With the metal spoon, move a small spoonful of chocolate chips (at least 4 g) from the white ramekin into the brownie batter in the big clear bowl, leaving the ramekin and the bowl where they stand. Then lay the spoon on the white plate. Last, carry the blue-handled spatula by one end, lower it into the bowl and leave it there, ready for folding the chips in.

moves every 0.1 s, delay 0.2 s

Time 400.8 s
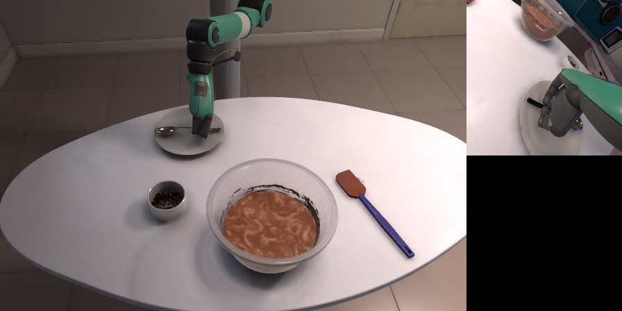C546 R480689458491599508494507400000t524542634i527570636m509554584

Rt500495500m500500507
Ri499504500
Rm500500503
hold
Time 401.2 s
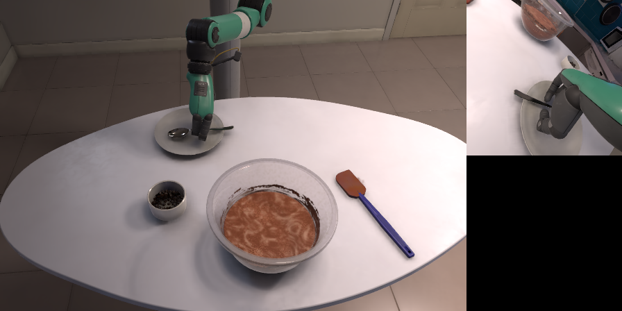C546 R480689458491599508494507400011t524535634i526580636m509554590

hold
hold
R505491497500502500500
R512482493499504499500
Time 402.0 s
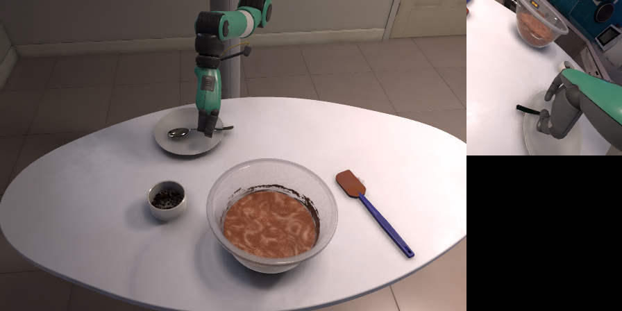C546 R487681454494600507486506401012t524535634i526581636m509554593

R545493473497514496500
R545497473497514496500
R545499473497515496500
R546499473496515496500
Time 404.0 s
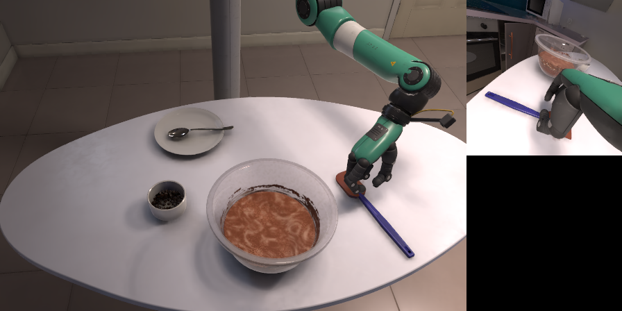C546 R581681397506597477408497460012t524535634i526581636m509554593

R500500500
hold
R500501500t500503500i500498500
R500509500t500502499i500498499m500500499
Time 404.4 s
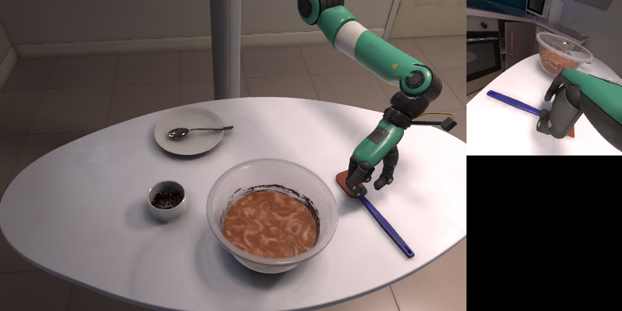C546 R582682397507597477408497460012t524535634i526581636m509554593

R500518500i500498500m499500500
R501522501i500498499m500500499
R501520502t501502499i501497499m500500497
R499515504t500499500i500499500m500501500
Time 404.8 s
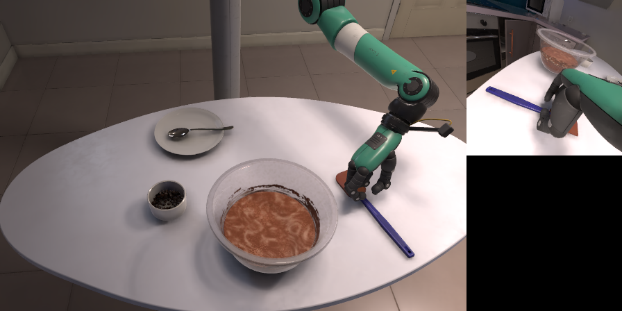C546 R582688397507597477408497460009t524537633i526579635m508554593

R497509507501500501500t500501500i500498500m500500499
R494504512502500501500t500500501i500501501m500500502
R493501516503500501500
R490501522504500502500i500502500
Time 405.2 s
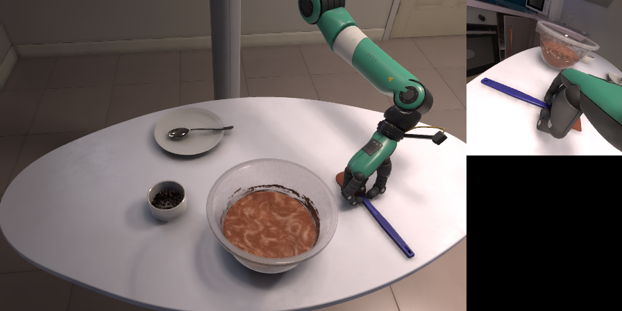C546 R581693399506597478408496460008t524537633i526577635m509554591

R488500527504500502500
R487500529503500501500i499501500
R487501529504500502500
R487501529504500502500
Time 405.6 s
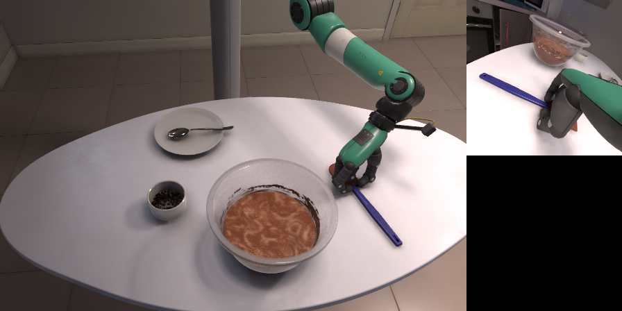C546 R576693410504598483409497460008t524538634i526579635m509554593

R487500529504501502500
R486500529504501502500
R487501529504500502500
R487501528504500502500
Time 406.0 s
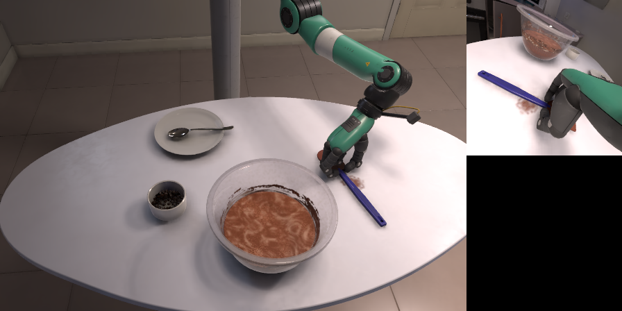C546 R571693423502599488408496460009t524538634i526579635m509554593

R489501525504500501500
R492500519503500501500t500500499
R494500513
R497501506
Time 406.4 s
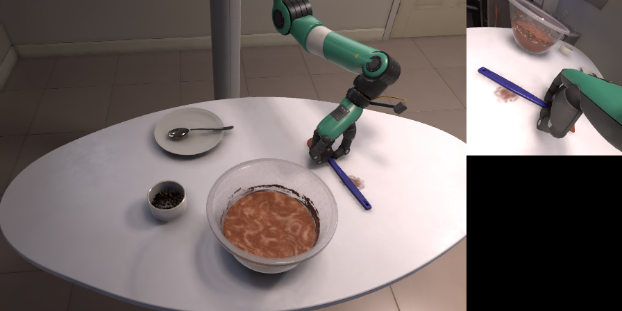C546 R565693436500600493409497459009t524538633i526579635m509554593

hold
R500500500
hold
R501499499t499497501i499503501
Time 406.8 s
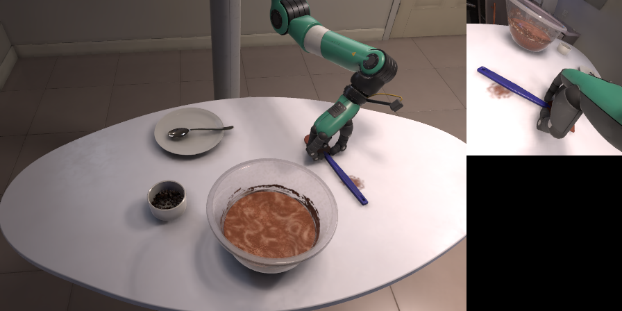C546 R564694437499600493409497459009t524538633i526579635m509554593

R503494492t500491501i499509500
R507489484i499508500
R511489475501501500500t500494500
R515491467
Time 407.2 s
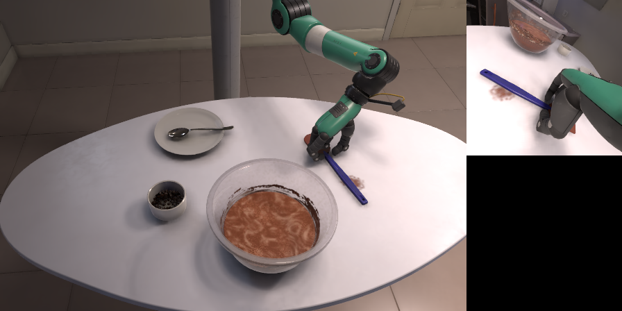C546 R565692435499600493409497459016t524533634i525584636m509554593

R517494462
R517497461500500501500
R518500461
R517502464500500500500
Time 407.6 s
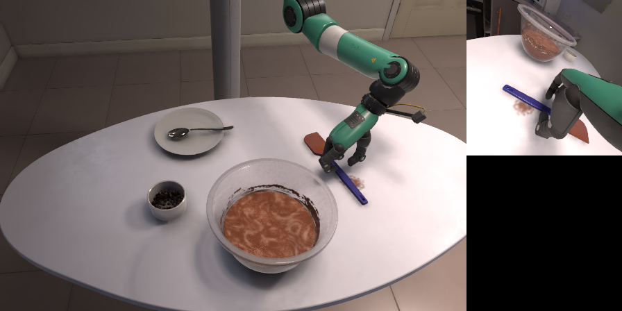C546 R572689420499600495408497460021t524529633i525587635m509554593

R511507476
R505512488
R502513496
R501508499
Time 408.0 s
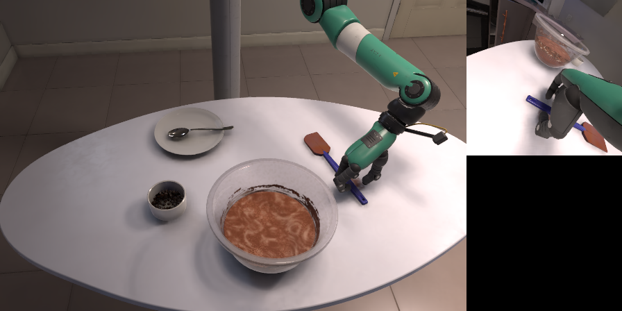C546 R578691407498600496408496461021t524529633i525587635m509554593

R500504501
hold
hold
Rt500505500i500495500
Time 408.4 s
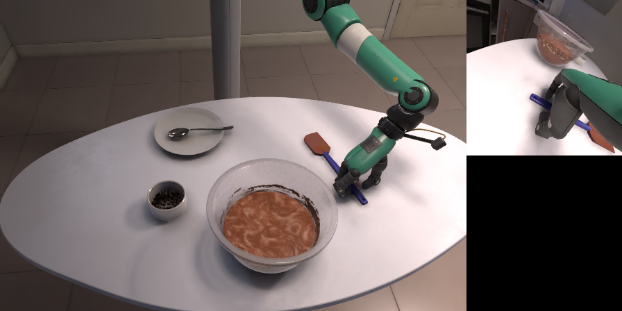C546 R578694407498600495408496460021t524529633i525587635m509554593

hold
R500501500i500495500
Ri500495500
Ri500495500
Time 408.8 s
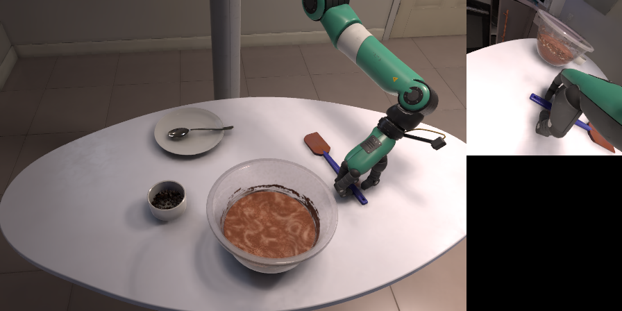C546 R578694407498600495408496460016t524533633i526583635m509554593

Rt500501500i500495500
Rt500503500i500495500
Ri500495500
Rt500504500i500495500
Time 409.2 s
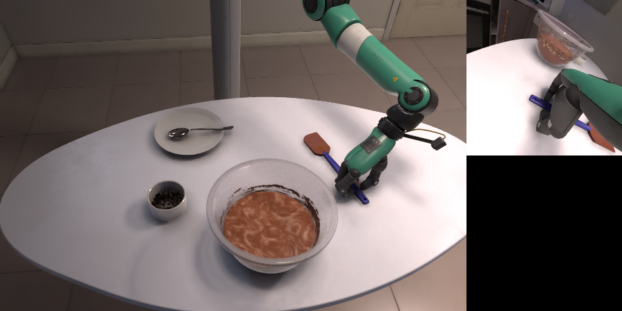C546 R578694407498600495408496460010t524535633i526577635m509554593

Ri500495500
Rt500499500i500499500
Rt501505498i501494497m500500498
Rt501512495i502489494m500499496
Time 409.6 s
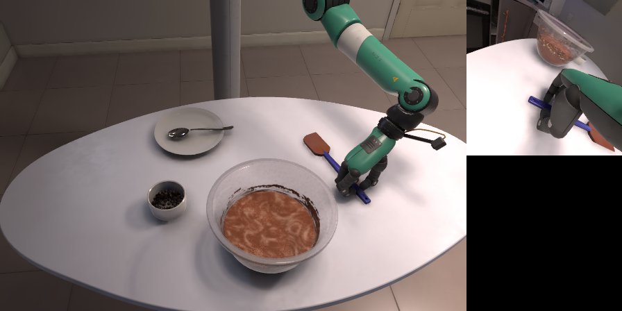C546 R578694407498600495408496460006t524537633i527573636m509554593

Rt502517492i503485491
Rt502516493m500500496
Rt502518493i503483491m500500496
Rt502517493m500500496
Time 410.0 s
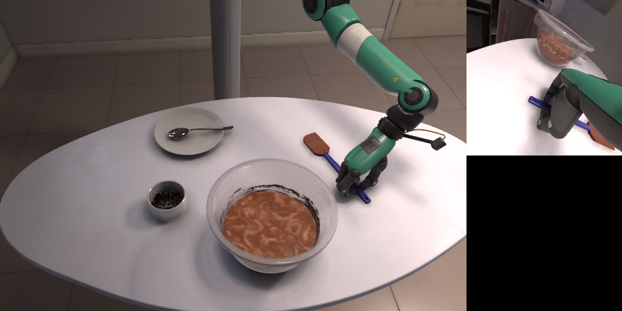C546 R578694407498600495408496460004t524539632i527572635m509554589

Rm500500496
Rm500500496
hold
Rt504517492m500500496
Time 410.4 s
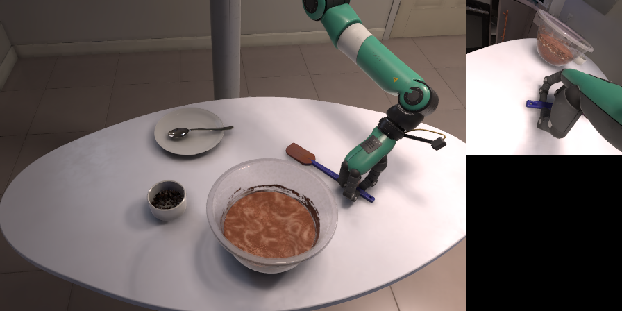C546 R578694407498600495408496461002t524540633i538569635m509554584

hold
hold
Rt505517491m500502499
hold
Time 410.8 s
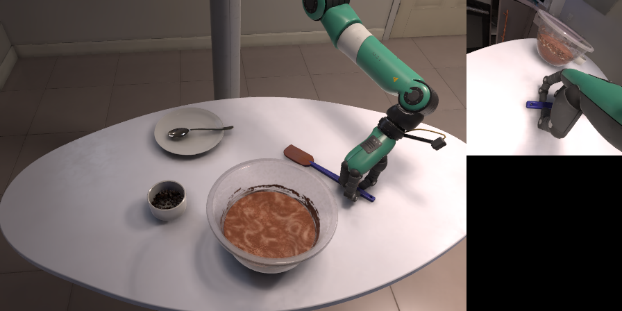C546 R578694407498600495408496460001t523540633i538569635m509554580

Rt506517491i493485490m500502499
hold
hold
R500495500500501500500t506518492i502485491
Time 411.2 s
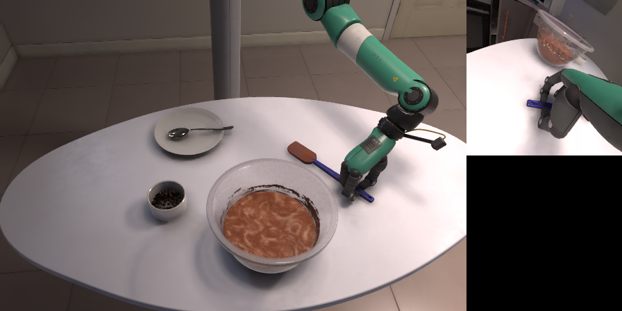C546 R578694407498600495408496460004t524539633i528572635m509556579

R500487500500501499500
R499477500497500497500
R497470500494499495500
R496466500493499493500
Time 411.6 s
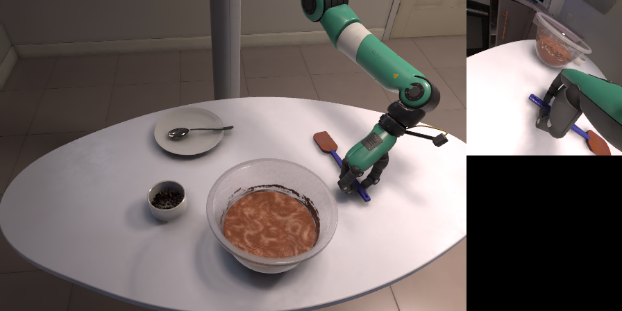C546 R578689406500600493408498461005t528539633i527571635m509556579

R495465501493500493500
R494466501493500493500
R495470501494500494500
R496478501496500495500
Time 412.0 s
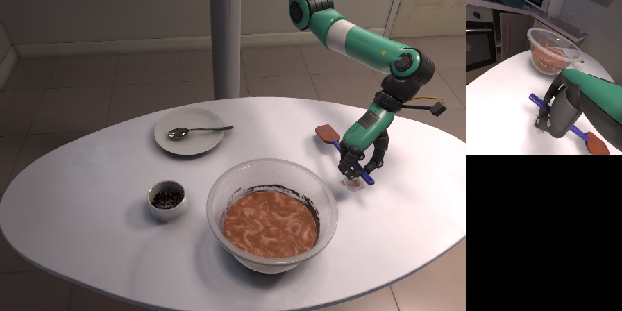C546 R577675406510598484408502460005t528539633i527571635m509556579

R498486501497500497500
R499493500t501518491i503485492
hold
hold
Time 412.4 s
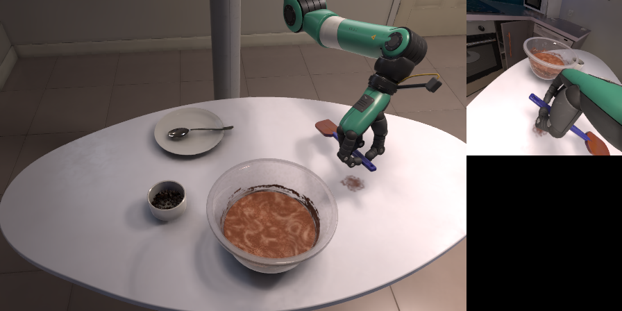C546 R575667407516596477409506460005t528539633i527571635m509556579

R499492494499498500500
R498482486497497500500
R497471479495495499500
R496464475493494499500
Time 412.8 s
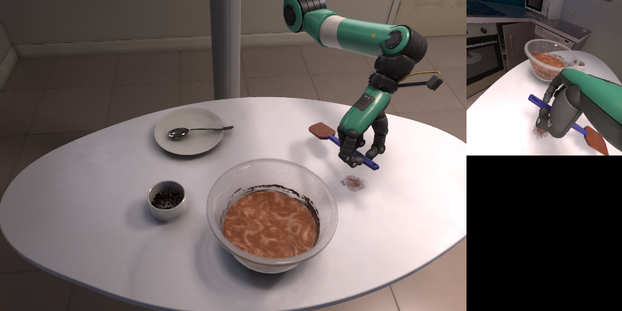C546 R575664405516596476409505458004t527539633i528571635m509556579

R494462472492494499500
R494462471492494499500
R493462471493493499500
R493463470493493499500
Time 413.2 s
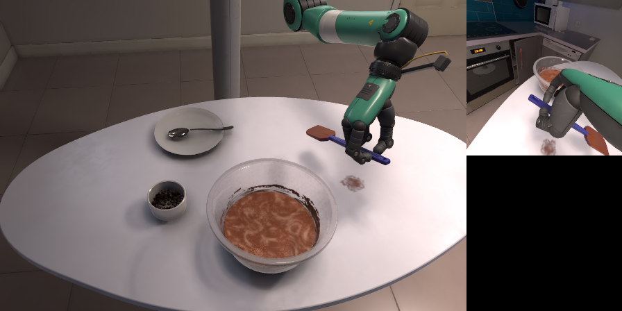C546 R573649393520593468414502450004t527539633i528571635m509556579

R492464468493493499500
R492465467493492499500
R490468466493492498500
R489471465493492498500
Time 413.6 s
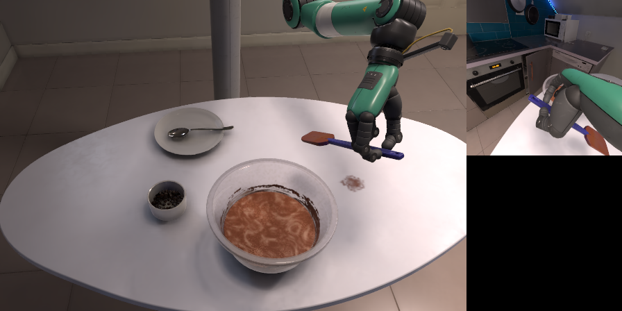C546 R570632379525589461420497441004t527539633i528571635m509556579

R488476462493491499500
R487481460494491499500
R486487459495491498500
R486492459495491498500
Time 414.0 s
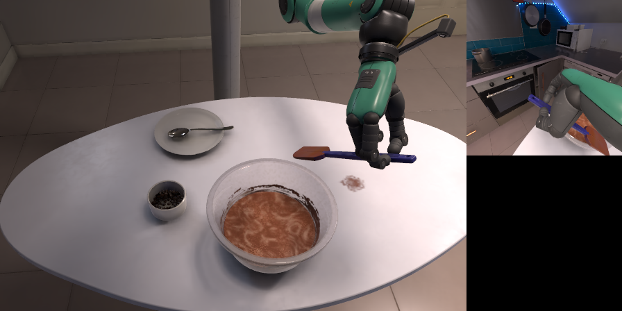C546 R565620360533584457429492430004t527539633i528571635m509556579

R486497460495492498500
R487500464495492499500
R489501473496494499500
R493501483497497499500
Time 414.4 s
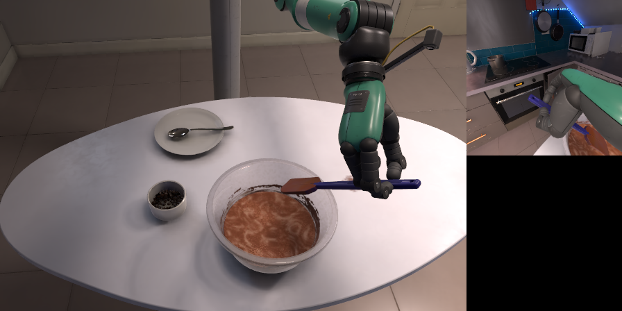C546 R560617344540581457438489422004t527539633i528571635m509556579

R497501492
hold
R500501500500500500500
hold
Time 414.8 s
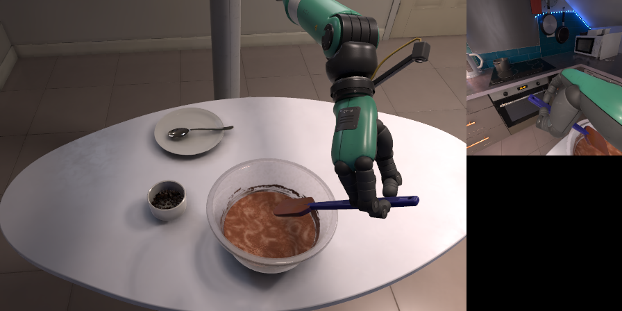C546 R557617337543579456441487420004t527539633i528572635m509556579

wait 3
R501499500
hold
R501500500
hold
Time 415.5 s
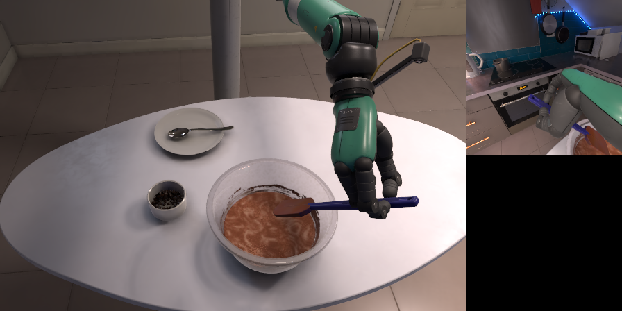C546 R558617337543579456441487420004t527539633i528572635m509556579

hold
Rt501518491i502484491
R499504502500499499500
R498512506499499498500
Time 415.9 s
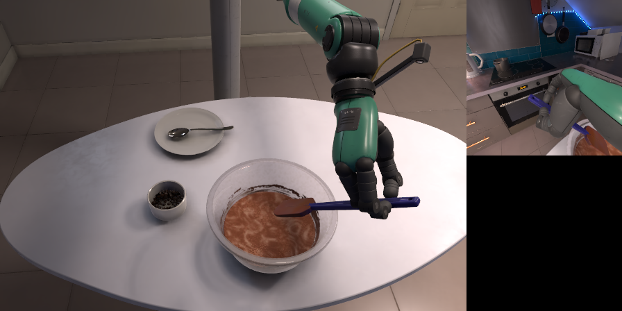C546 R558618337543579456441487420004t527539633i528572635m509556579

R497521509499499497500
R496530512499499496500
R495534514499498495500
R494535515499498495500
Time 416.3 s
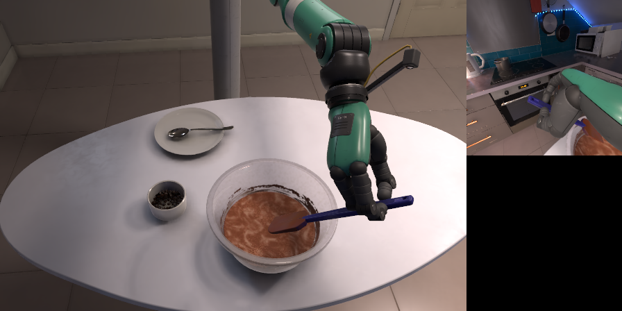C546 R557623340545577456442488419004t526540633i530571636m509556579

R494531513500499496500
R493527510501499498500
R493521507
R493516506501499500500
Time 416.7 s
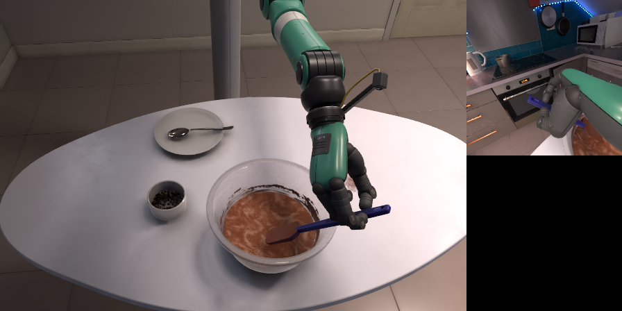C546 R555638346552574456443491418004t526540633i530572636m509556579

R493513505
R493512504501499500500
R494513504501499501500
R494512504501500501500
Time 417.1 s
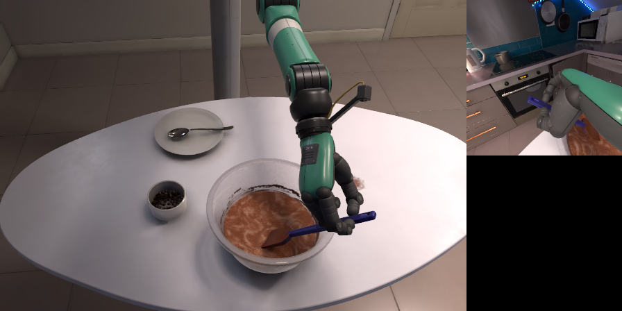C546 R552646349553574458444493417004t526540633i530572636m509556579

R494511504501500501500
R494511504501499501500
R494512504501499501500
R494512504501500501500
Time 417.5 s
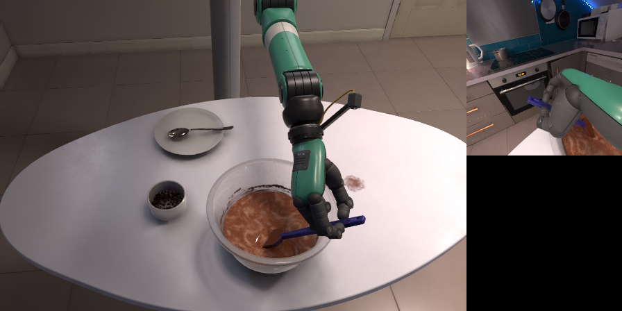C546 R549651350552575459445493417004t526540633i530572636m509556579

R494511503501500501500
R495510503
R496507503501500500500
hold
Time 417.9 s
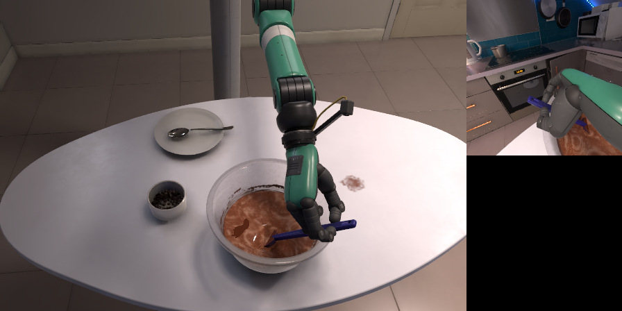C546 R547656352551576461446493416004t525540633i530572636m509556579

R499503501
hold
hold
R500500500
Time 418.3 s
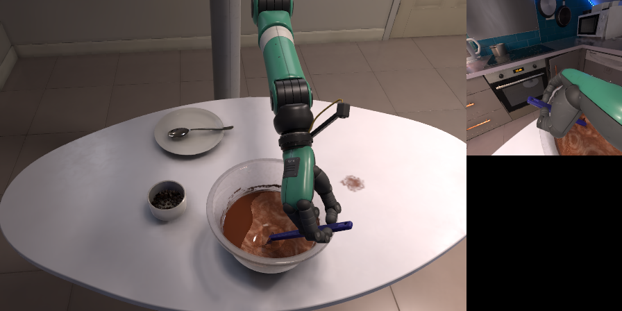C546 R546658353551577461446494416004t525540633i530572636m509556579

Rt504517492i500484490
hold
hold
hold
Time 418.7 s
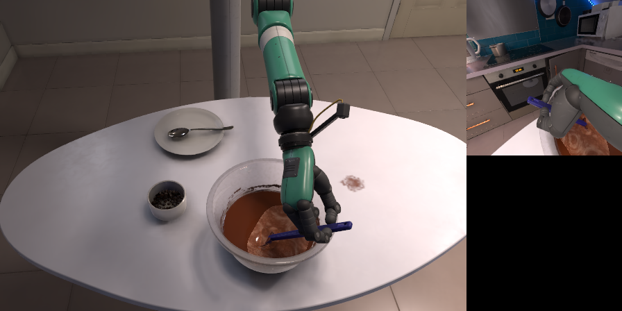C546 R546658353551577461446494416004t525540633i530572636m509556579

hold
hold
Rt503510496i501491495
Rt500501500i500499500
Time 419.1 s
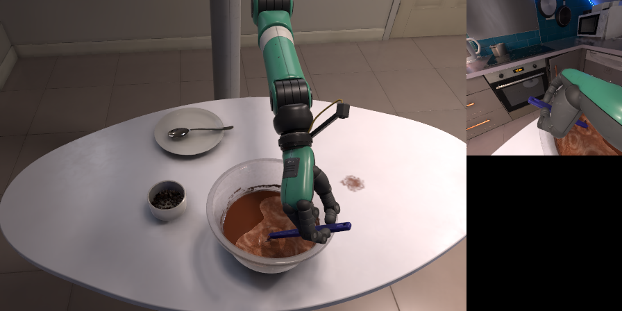C546 R546658353551577461446494416004t524540633i527572636m509556579

Rt500499500i500501500
Rt500498500i500501500
Rt500498500i500502500
Rt501497500i500502500
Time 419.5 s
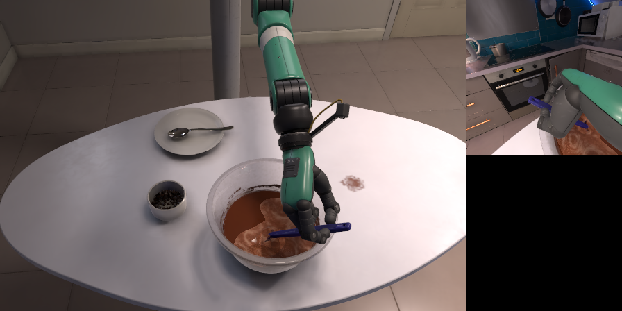C546 R546658353551577461446494416006t524539633i527573636m509556579

Rt501492500i499510499m500499505
Rt500489501i498514499m500500507
Rt500493501i498510499m500500507
Rt500499500m500500507
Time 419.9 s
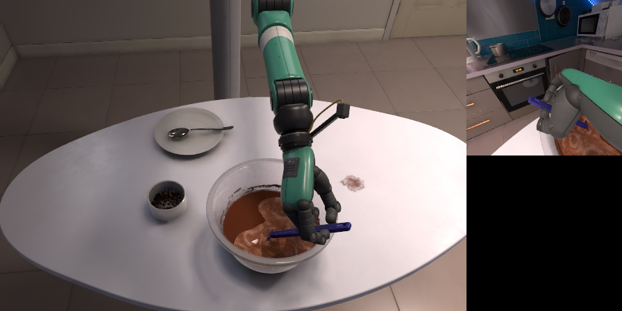C546 R546658353551577461446494416011t524535633i527577636m509556579

Rm500499506
Rm500499506
hold
hold
